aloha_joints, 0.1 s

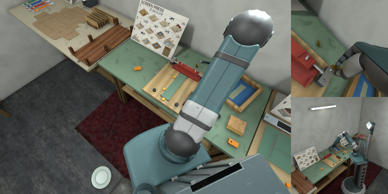R joints 54 39 108 -4 0, 415 -460 66, 0 0 -100, 59 -81 0, 2, tips 15 34 124, 16 58 125, 6 44 67. Torso joints 695. Base. Camera 3 149 766, 47 -18 -87, -35 -94 0
[0.940, 0.688, 1.883, -0.073, 0.004, 0.02, 0.015, 0.034, 0.124, 0.016, 0.058, 0.125, 0.006, 0.044, 0.067, 0.695, 0.000, 0.000, 0.000]

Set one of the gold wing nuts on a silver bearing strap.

[0.941, 0.691, 1.883, -0.078, 0.004, 0.00, 0.017, 0.039, 0.123, 0.017, 0.054, 0.124, 0.006, 0.044, 0.067, 0.695, 0.000, 0.000, 0.000]
